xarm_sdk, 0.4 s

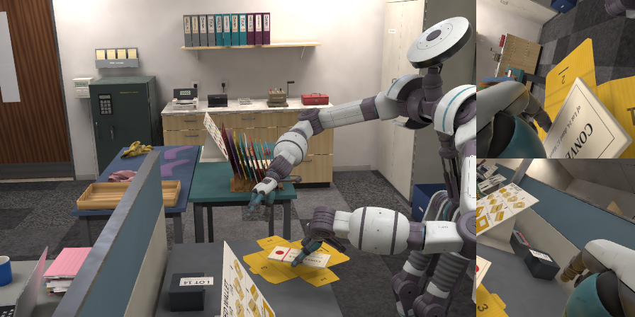R 773 -36 952, 33 28 -90, 68 59 44, 85, tips 21 -13 152, 22 129 153, 8 54 93. L 671 186 883, 48 -33 -81, 58 82 1, 67, tips 22 4 154, 22 -111 155, 9 -55 78. Base. Camera 1187 1667 1714, -19 -94 -28, -98 20 -3
right.set_servo_cartesian([772.9, -35.8, 951.9, 154.2, 0.3, 130.9])
right.set_gripper_position(606)
right.move_thumb(21.5, -13.4, 151.7)
right.move_index(21.8, 129.4, 152.5)
right.move_middle(8.0, 54.3, 92.6)
left.set_servo_cartesian([670.9, 186.1, 882.9, 179.3, 35.6, 144.3])
left.set_gripper_position(476)
left.move_thumb(21.8, 3.9, 153.6)
left.move_index(21.9, -110.8, 154.7)
left.move_middle(8.7, -55.4, 78.1)
base.move(0.0, 0.0, 0.0)

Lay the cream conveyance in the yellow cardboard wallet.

right.set_servo_cartesian([772.8, -35.9, 952.0, 154.1, 0.3, 130.9])
right.set_gripper_position(610)
right.move_thumb(21.4, -13.5, 151.7)
right.move_index(22.5, 129.7, 152.5)
right.move_middle(8.0, 54.3, 92.5)
left.set_servo_cartesian([663.3, 136.4, 881.1, 179.4, 35.0, 127.6])
left.set_gripper_position(367)
left.move_thumb(22.2, -13.4, 155.5)
left.move_index(22.9, -94.4, 154.7)
left.move_middle(8.7, -55.5, 78.1)
base.move(0.0, 0.2, 0.0)
